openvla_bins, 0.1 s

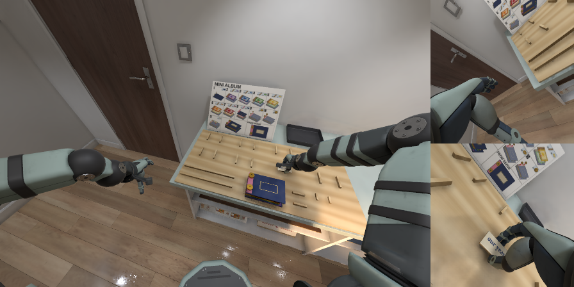R 348 123 711, 0 71 71, 29 -68 68, 28, tips 12 19 104, 20 59 106, 5 60 105, -8 34 52. L -270 135 569, -1 72 70, 7 70 -71, 81, tips 13 25 94, 18 -104 95, 4 -105 96, -11 -105 93. Base. Camera 615, 0 -71 -71

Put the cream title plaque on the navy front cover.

128 128 128 128 128 128 43 128 128 128 128 128 128 128 128 128 128 128 127 128 128 128 128 128 128 255 128 128 128 128 128 128 128 128 128 128 128 128 128 128 128
